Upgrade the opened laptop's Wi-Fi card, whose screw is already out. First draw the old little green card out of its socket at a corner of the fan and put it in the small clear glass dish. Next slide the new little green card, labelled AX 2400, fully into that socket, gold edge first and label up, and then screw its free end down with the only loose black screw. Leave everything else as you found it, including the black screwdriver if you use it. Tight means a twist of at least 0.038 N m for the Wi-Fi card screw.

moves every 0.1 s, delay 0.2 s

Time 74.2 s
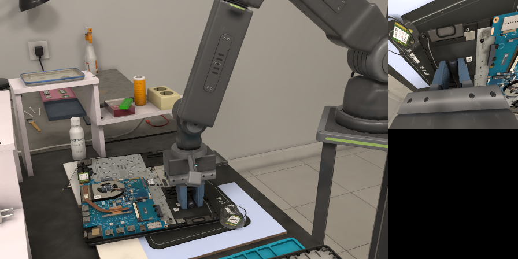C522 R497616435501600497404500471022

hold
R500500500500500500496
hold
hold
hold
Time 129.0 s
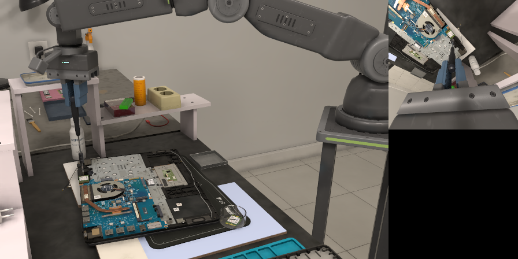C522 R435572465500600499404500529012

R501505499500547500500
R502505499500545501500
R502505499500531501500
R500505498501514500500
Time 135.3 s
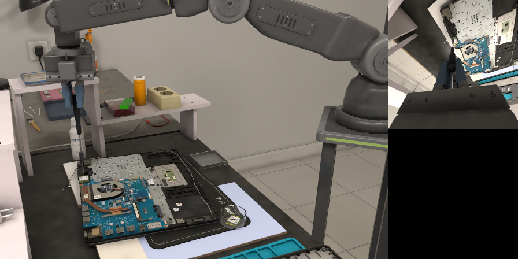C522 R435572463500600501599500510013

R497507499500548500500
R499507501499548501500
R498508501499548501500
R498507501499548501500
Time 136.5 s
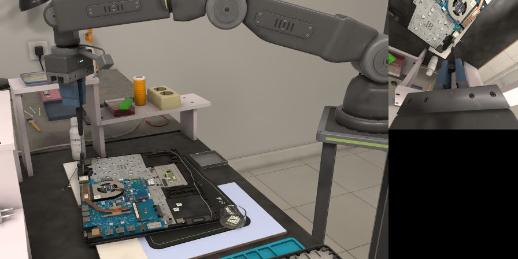C522 R434572464500600500466500406013

R499507502500548500500
R500507502500548500500
R500507502500548500500
R501507500501547500500
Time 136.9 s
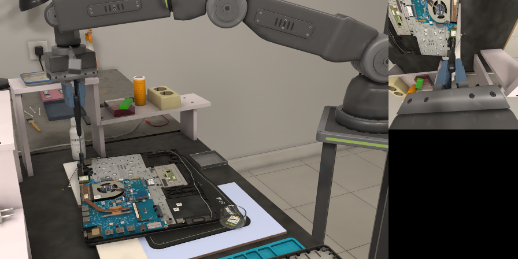C522 R434572465500600499411500455012

R501507500501547500500
R501507499501548500500
R502507501500548500500
R502507500500548500500
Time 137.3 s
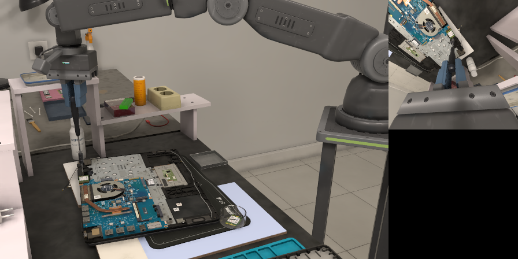C522 R435572465500600499402500520012

R502507500500548500500
R502506498501548500500
R502506497501546500500
R500506498501531499500
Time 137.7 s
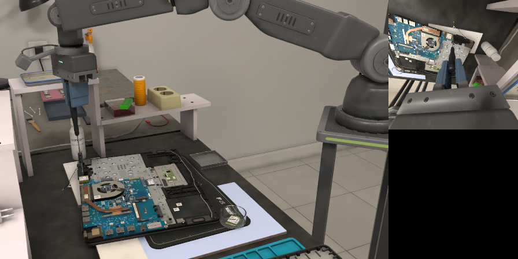C522 R435572465499600499436500577012

R499506500500513499500
hold
R501507501500501500500
hold
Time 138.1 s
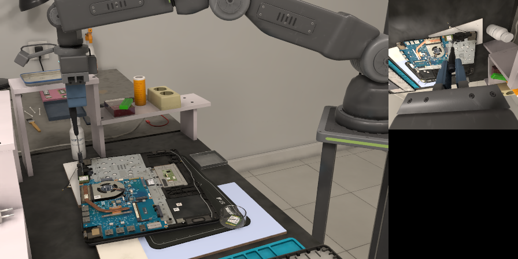C522 R435572464500600500466500594012

hold
R500507500
hold
hold
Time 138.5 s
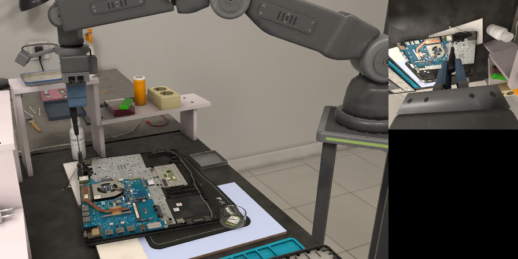C522 R436572464499600499466500594012

R501507501500502500500
R501507500500505500500
R501507499501508500500
R500507499501509499500
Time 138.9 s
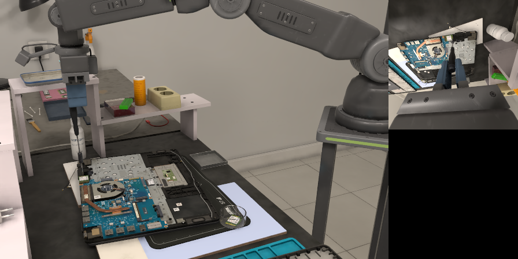C522 R436572465499600499468501595012

R500508500500508499500
hold
hold
hold
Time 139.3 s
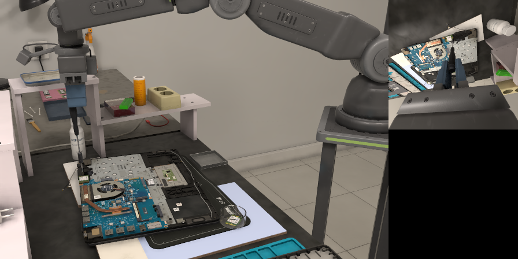C522 R436572464499600499478500598012

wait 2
R500500500
R500499500
R501494500
R501490500
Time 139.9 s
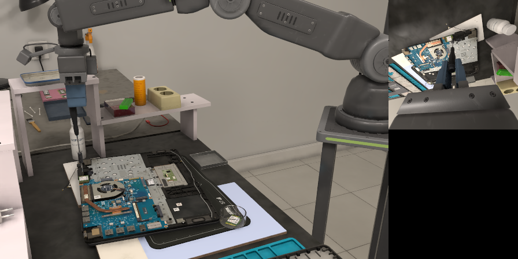C522 R436572464500600499479501598012

R500490500
hold
hold
hold
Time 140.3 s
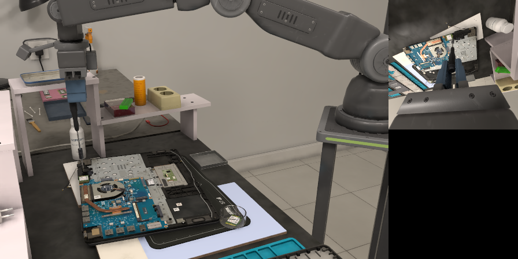C522 R436569464500600500479500598012

R500491500
R503483499501498500500
R510482498504492498500
R520488498507484495500
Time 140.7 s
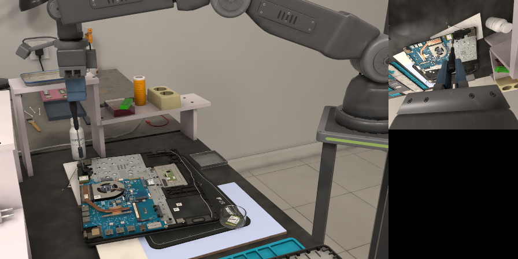C522 R436567464500600500479500598012

R529494498509479493500
R536497498509476493500
R541501497509474492500
R544502499508474492500
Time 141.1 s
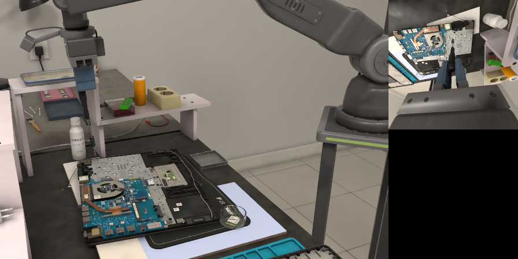C522 R443562464505600509460494591013

R546505499507474491500
R549505502505475491500
R551508500505474490500
R553508501504474490500
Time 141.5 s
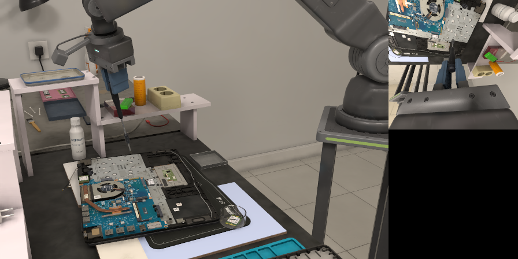C522 R461563463509597523428491569013

R554510502503474489500
R556510504502475489500
R558511504501475489500
R559512502501475489500
